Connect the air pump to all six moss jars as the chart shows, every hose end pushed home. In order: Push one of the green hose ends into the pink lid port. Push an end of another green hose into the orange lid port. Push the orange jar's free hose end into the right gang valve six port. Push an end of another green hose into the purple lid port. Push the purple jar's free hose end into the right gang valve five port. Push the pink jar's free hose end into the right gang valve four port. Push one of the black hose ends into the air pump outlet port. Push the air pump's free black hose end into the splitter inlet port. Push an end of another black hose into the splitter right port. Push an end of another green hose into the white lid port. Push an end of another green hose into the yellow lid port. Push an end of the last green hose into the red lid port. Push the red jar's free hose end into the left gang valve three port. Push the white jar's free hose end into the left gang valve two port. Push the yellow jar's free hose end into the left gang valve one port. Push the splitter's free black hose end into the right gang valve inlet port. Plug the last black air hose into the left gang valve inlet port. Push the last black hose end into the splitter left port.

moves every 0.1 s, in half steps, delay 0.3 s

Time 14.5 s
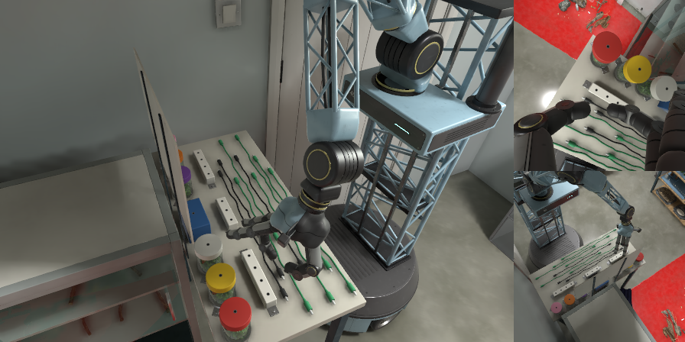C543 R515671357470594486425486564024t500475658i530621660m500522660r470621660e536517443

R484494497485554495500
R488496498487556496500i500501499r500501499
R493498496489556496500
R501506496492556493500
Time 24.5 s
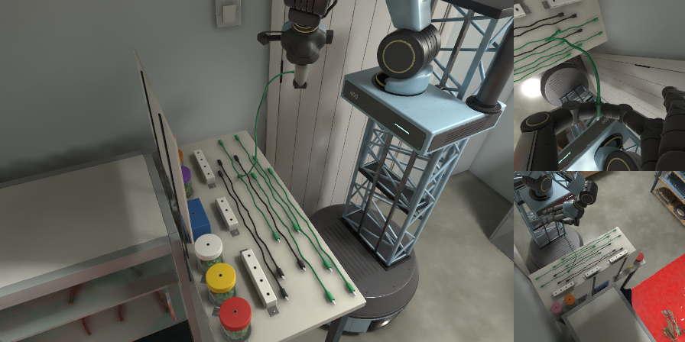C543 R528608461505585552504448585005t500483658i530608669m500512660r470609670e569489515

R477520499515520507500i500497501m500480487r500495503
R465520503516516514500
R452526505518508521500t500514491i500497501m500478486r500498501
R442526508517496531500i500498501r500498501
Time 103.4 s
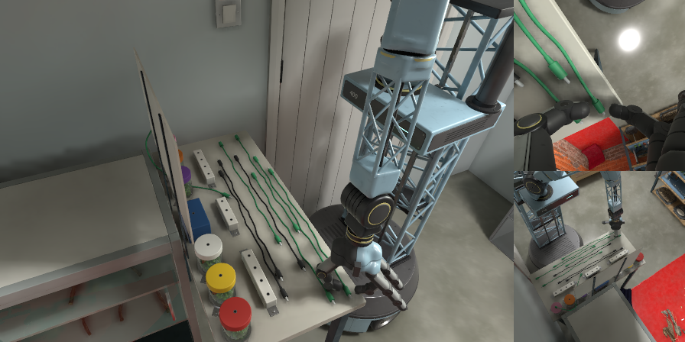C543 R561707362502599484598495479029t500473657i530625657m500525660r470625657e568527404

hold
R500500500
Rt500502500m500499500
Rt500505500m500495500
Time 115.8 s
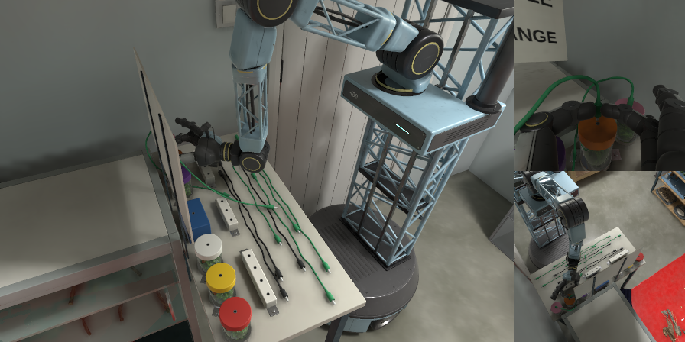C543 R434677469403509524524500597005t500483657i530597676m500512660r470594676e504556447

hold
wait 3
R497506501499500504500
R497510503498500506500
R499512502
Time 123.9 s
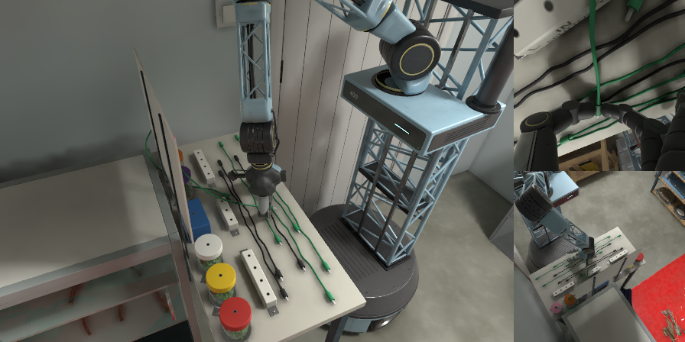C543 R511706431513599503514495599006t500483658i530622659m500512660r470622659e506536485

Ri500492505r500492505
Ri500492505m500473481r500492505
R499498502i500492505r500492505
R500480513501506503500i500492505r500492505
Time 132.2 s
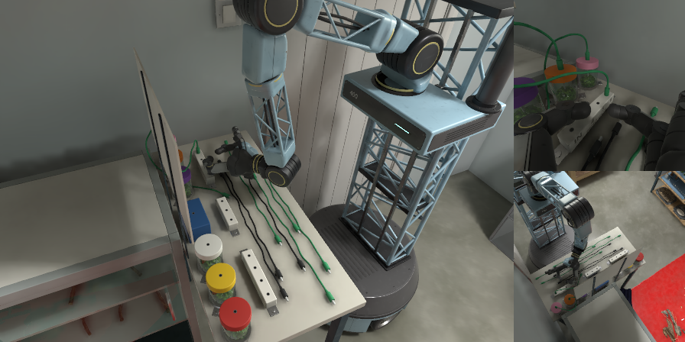C543 R468691473421529554556499583024t500475657i530625656m500523660r470625657e506558440

R570482386475524466500
R569482388473522468500e526446530
R571484389471522467500e516456533
R572488391470522469500e509468530
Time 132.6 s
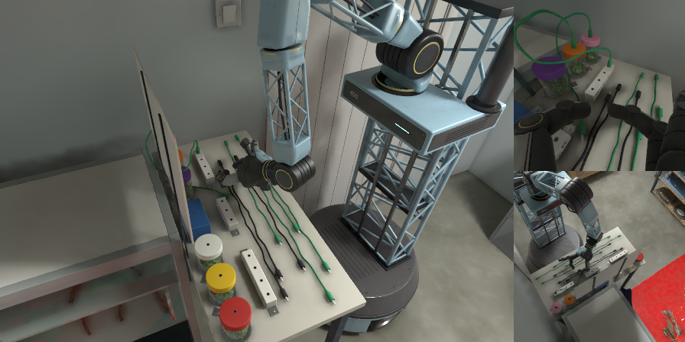C543 R484687450439554558568498573024t500475657i530625657m500523660r470624657e516540441

R571492389468520470500e504478527
R573500389467520472500e496490524
R574504392465518472500
R576510393465516473500
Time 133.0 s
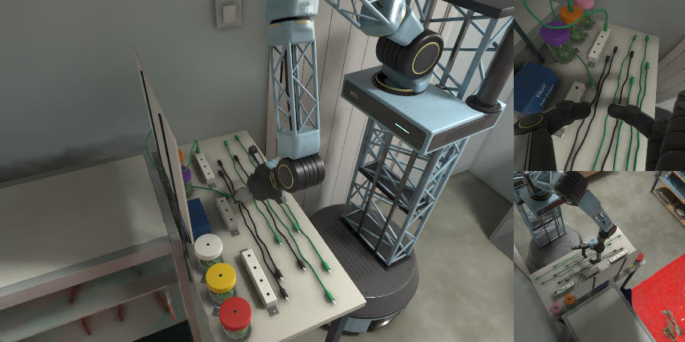C543 R499684427461575553577496563024t500475657i530625657m500523660r470624657e521531445

R575512394464514475500
R577514395464514475500
R577516395462514475500
R577518395461514477500e472528514
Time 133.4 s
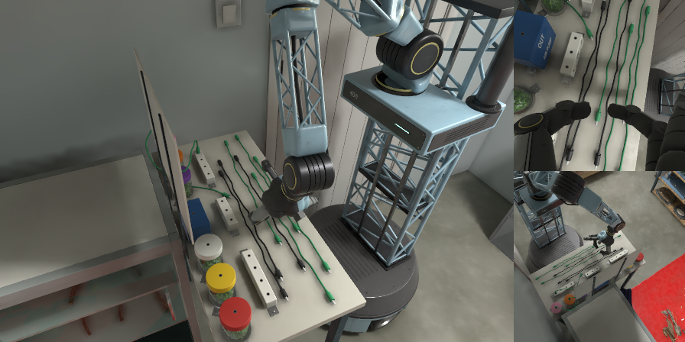C543 R515685404481591537584495555024t500475657i530625657m500523660r470624657e520530448

R577518397461514478500
R573522402463514479500
R568528411464512482500
R556538426469510485500
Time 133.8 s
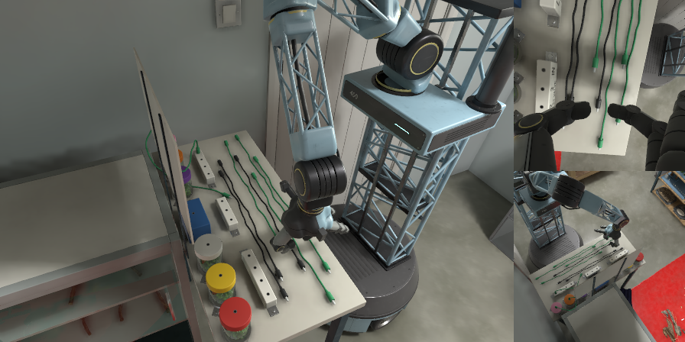C543 R532689382498599514588495547024t500475657i530625657m500523660r470624657e516534449

R545542441475508487500
R534540456482506492500
R523534470485504495500
R511520485
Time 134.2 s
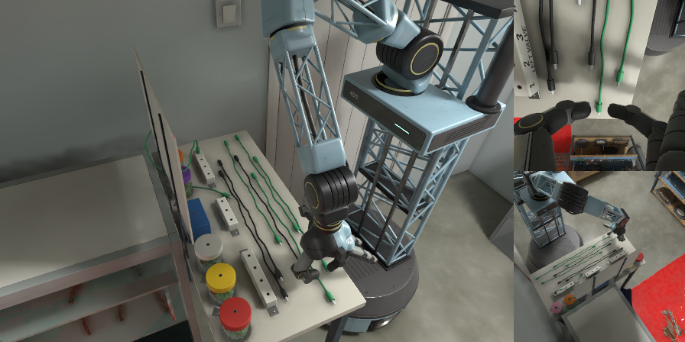C543 R545695365509599493591494541024t500475657i530625657m500523660r470624657e514540446

hold
hold
R499500502
R500504500
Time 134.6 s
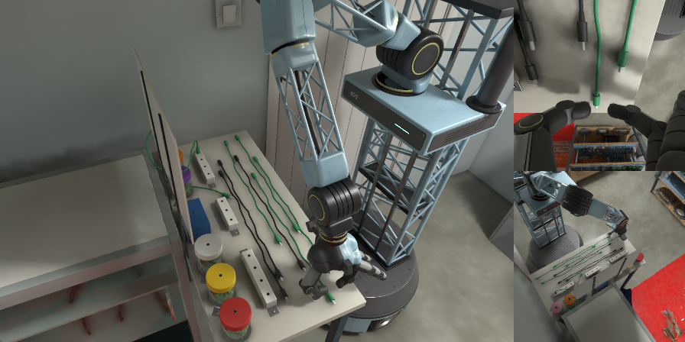C543 R549700359512598485592495539024t500475657i530625657m500523660r470624657e513545441

R500514500502500501500
R499526497504500501500
R499530497506500502500
R499524497
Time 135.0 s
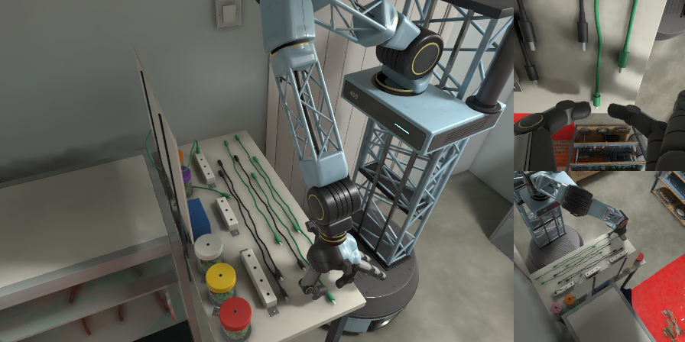C543 R549701359512598484592495539024t500475657i530625657m500523660r470624657e513545441

R500516500501500503500
R500510500
hold
hold
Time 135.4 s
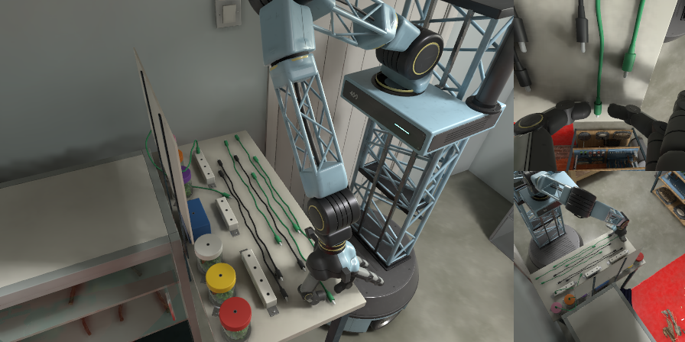C543 R549706359512598487592494539024t500475657i530625657m500523660r470624657e513549437

hold
hold
Rt500502500m500499500
Rt500505500m500495500
hold
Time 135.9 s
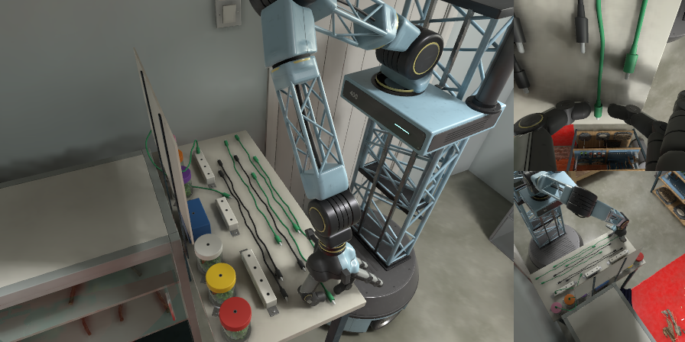C543 R549707359511599487592495539024t500475657i530625657m500523660r470624657e514549435

Rt500504500m500495500
Rt500503500m500495500
Rt500503500m500495500
Rt500503500m500495500
Rt500504500m500495500
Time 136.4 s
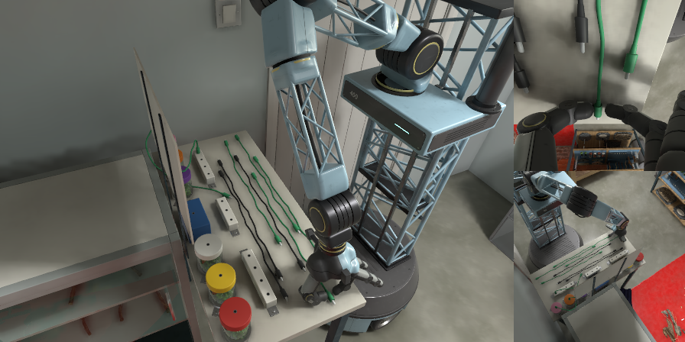C543 R549707359511599487592495539015t500479657i530625657m500518660r470624657e514549435

Rt500504500m500495500
Rt500504497i500498501m500492495r500497502
Rt500510493i500495504m500483488r500493506
Rt500515490i500493506m500476482r500493506
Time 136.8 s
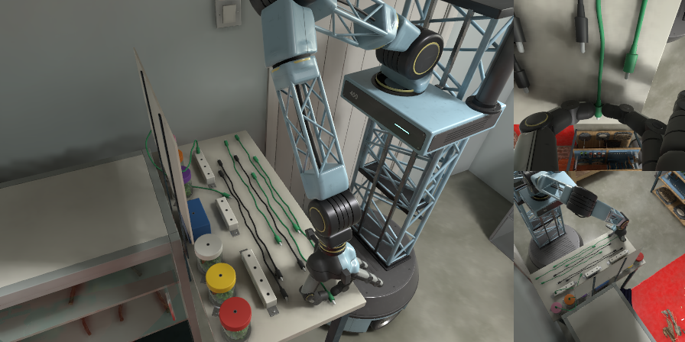C543 R549707359511599487592495539008t500482658i530625657m500513660r470624657e514549435

Ri500492506m500476483r500492506
Rt500516490i500492506m500474483r500492506
Ri500492506r500492506
Ri500492505r500492505
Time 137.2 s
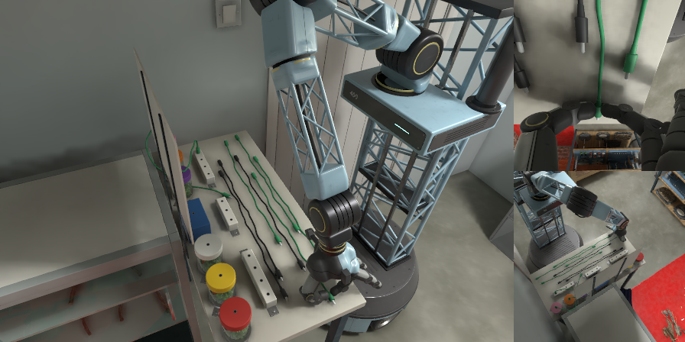C543 R549707359511599487592495539005t500483657i530620661m500512660r470619662e514549435

Ri500492505m500474482r500492505
R499496502500498500500i500492505r500492505
R500476506502494501500i500492505r500492505
R503450511502490501500i500492504
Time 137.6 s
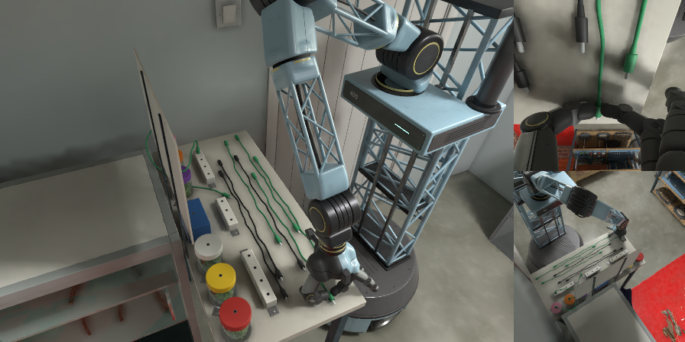C543 R549707359511599487592495539005t500483658i530611668m500512660r470610669e514549435

R504424520503482499500
R503410528504474499500
R504398539506466500500i500496501
R508394547506458502500
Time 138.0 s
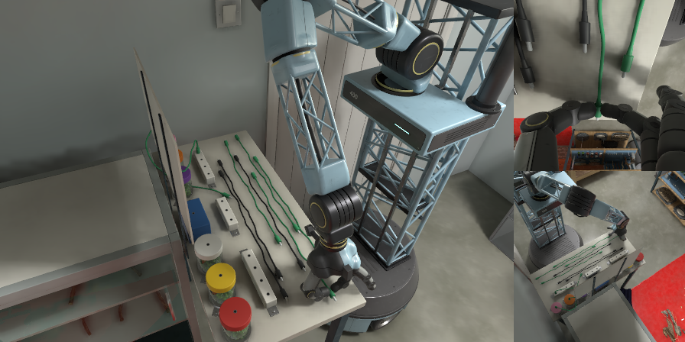C543 R549702360511599488590495543005t500483658i530600674m500512660r470600674e514546438

R509392554508452503500
R508394558508450503500
R510396558509448503500
R510396558509448503500e512460571
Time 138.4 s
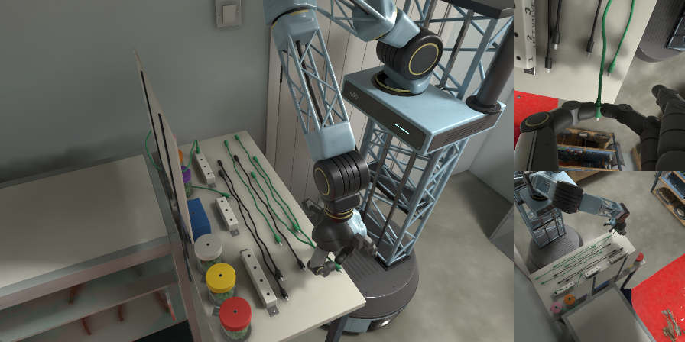C543 R550682367512599494578495562005t500483658i530595676m500512660r470599675e513536453

R510394558508446503500
R508394558507448504500
R509396560506448506500
R512396559506448506500
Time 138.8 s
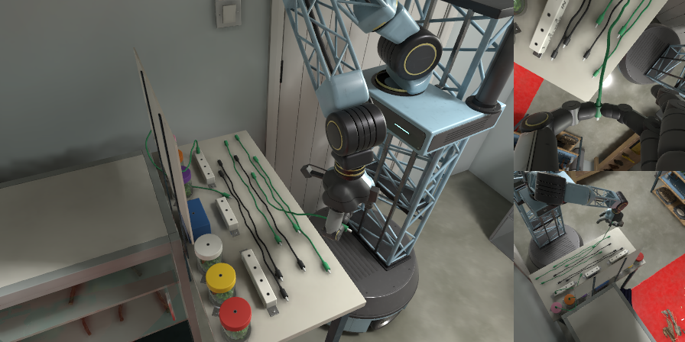C543 R552660380509600502551494586005t500483658i530594676m500512660r470599675e516526469

R511396561507446504500e526468580
R509394560504448506500e521478583
R509394560504448506500
R509394560504448508500
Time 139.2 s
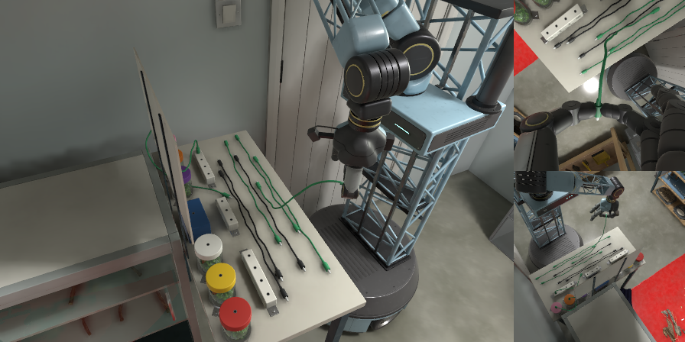C543 R554638392502600507516493599005t500483658i530594676m500512660r470599675e523516485

R509396560505450510500
R505402561508454513500
R494428551513474523500
R484462537518496534500e557454487
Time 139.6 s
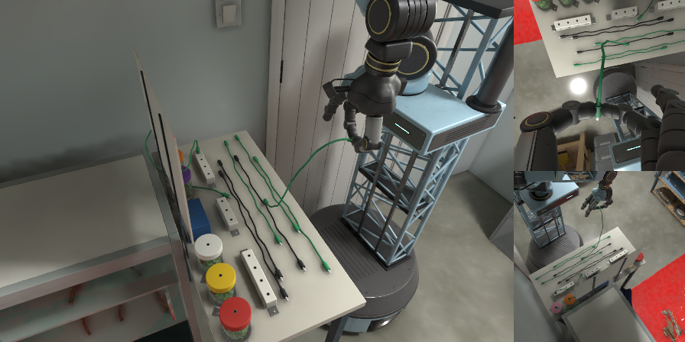C543 R556616404493600507479491597005t500483658i530594676m500512660r470599675e527512504

R480494516523514537500e548454440
R480514504525524534500e541458410
R475524498522526528500
R477522499521522526500
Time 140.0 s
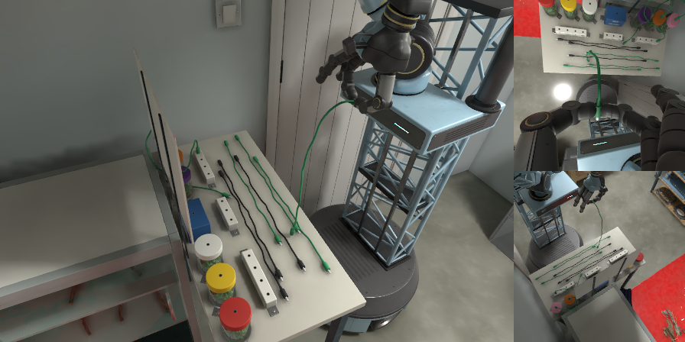C543 R554601416476596512462480590005t500483658i530594676m500511660r470599675e534507513

R481520500520520523500
R479518499516518520500e558470422
R479518499515516518500e541482429
R483516501516514516500e513498430
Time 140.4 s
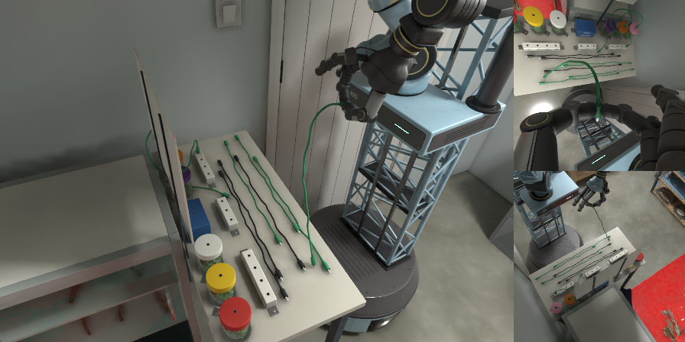C543 R549605417461586532483459590004t500483658i530594676m500511660r470599675e544499495

R474524502517512518500
R463530504518512521500
R449534513515510524500
R434538520513504530500
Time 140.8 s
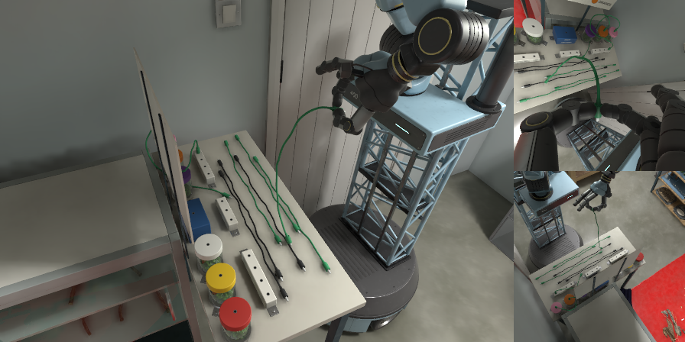C543 R545609417455576548500447585004t500483658i530594676m500511660r470599675e551496479

R419542528509498537500
R411546531506494540500e464536463
R408546535503492541500e458540467
R406548536503490541500e453546465
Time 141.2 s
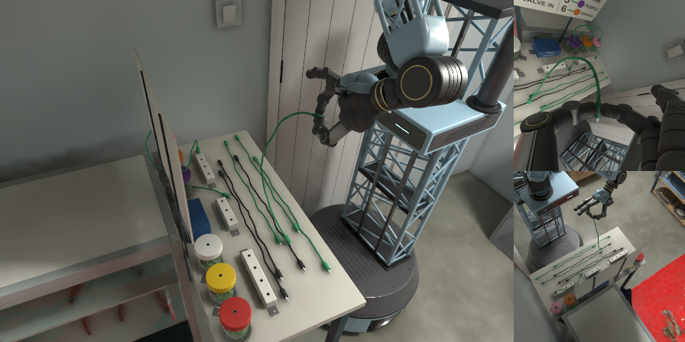C543 R535615419447561559516439578004t500483658i530594676m500511660r470599675e545501466

R401548537503488541500e449552464
R400552534501488540500e444560466
R399558536496486537500e441564476
R400562534491484533500e439564488
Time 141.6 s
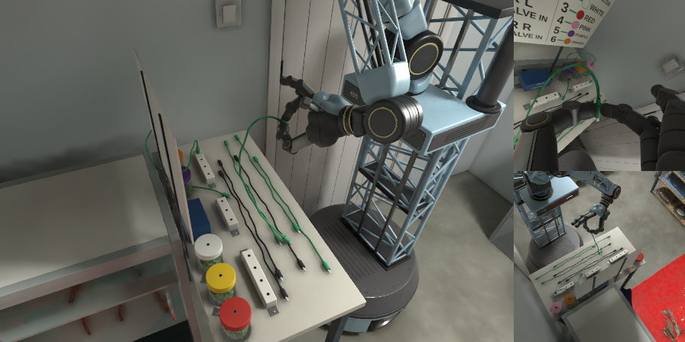C543 R515625426431541559530442576004t500483658i530594676m500511660r470599675e537510458

R403564533486484529500e441562501
R405566531481482525500e441560512
R405568531476482521500
R404570533474480521500
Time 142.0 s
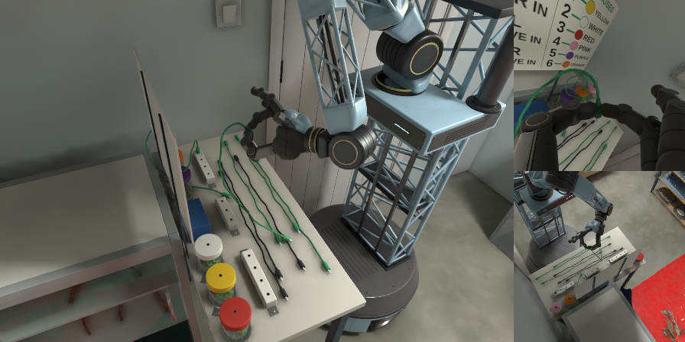C543 R494636433418522552538453580004t500483658i530594676m500511660r470599675e525522453

R405572531473482518500
R406572530473482516500
R408572528476484515500e453564522
R415572526479486512500e458564518
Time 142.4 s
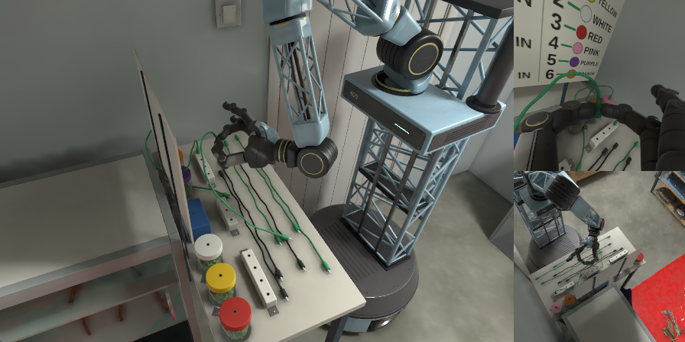C543 R473649439410514540536472589004t500483658i530594676m500511660r470599675e513535456

R426568519482488509500
R440562516487490506500
R453554514491494503500t500516491m500474481
R465544509493496502500
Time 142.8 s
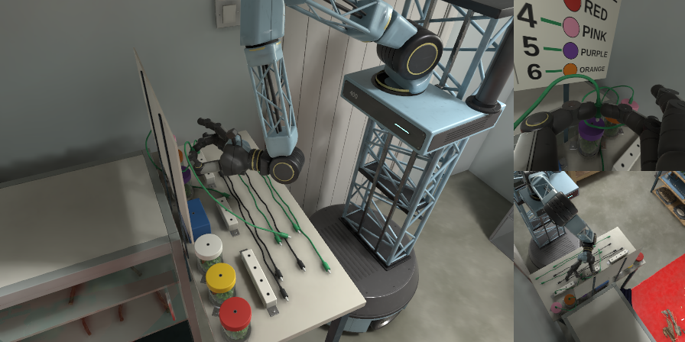C543 R454664444405509529529491595004t500483658i530594676m500511660r470599675e503548460

R479528506t500517490m500474482
R491512503
hold
hold
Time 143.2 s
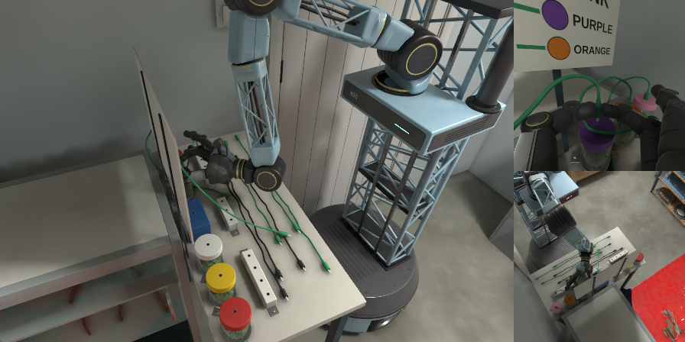C543 R444675447403507525525499597004t500484658i530594676m500511660r470599675e497559462

hold
hold
hold
hold
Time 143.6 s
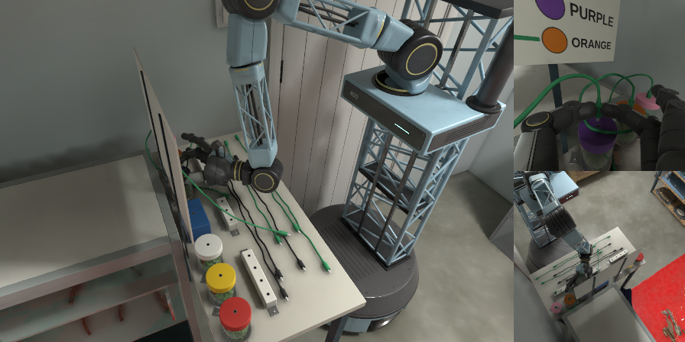C543 R443676447403507524524500597004t500484658i530594676m500512661r470599675e497561463

hold
hold
hold
R502510501501500509500
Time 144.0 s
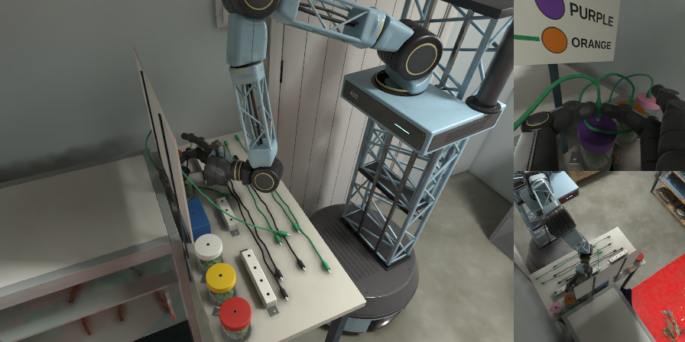C543 R443676447403508524524500597004t500484658i530594676m500512661r470599675e497560463

R502516501503500516500
R502516501
R500508500
R501504503499500502500
R500506500
